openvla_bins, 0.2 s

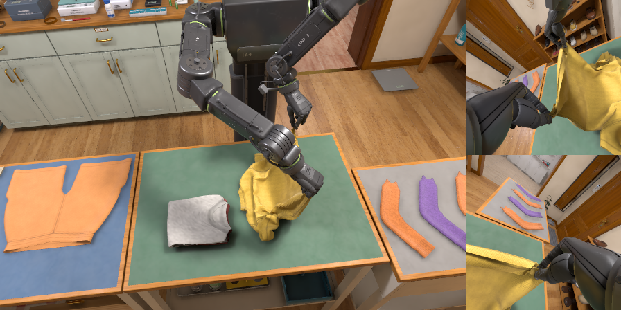R 206 100 844, 4 64 77, 92 27 -27, 0, tips 12 33 105, 14 45 106, 6 38 53, -9 36 47, -18 35 43. L 201 -96 984, 4 64 77, -66 -56 50, 0, tips 12 -33 105, 14 -45 106, 5 -38 53, -9 -36 47, -18 -35 43. Base. Camera 1695, -4 -64 -77

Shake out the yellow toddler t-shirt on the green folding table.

128 128 128 128 128 128 0 128 128 128 128 128 128 128 128 128 128 128 128 128 128 128 128 129 128 128 128 128 0 128 128 128 128 128 128 128 128 128 128 128 128 128 128 128 128 128 128
